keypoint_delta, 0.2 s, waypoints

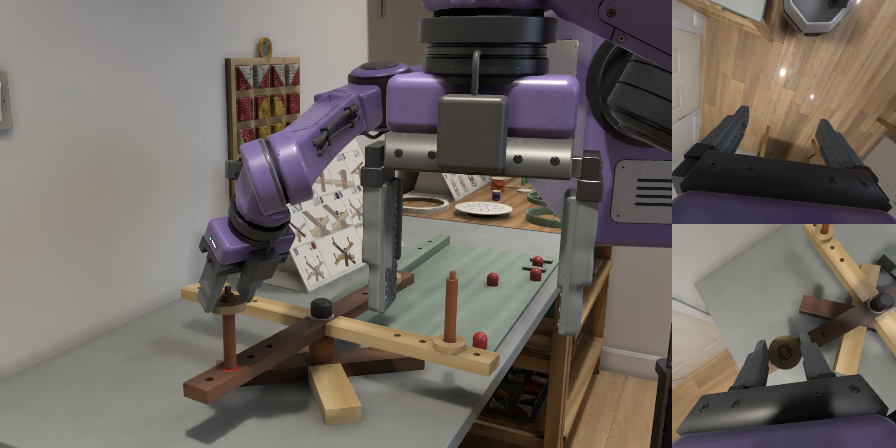R -136 299 842, -35 82 45, 79 0 62, 45. L 78 136 381, 0 100 0, 95 0 -32, 94. Base. Camera 490, 0 24 97, 100 0 0

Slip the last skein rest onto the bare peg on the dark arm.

R500557500508501506491501494 L500500500 B500500500
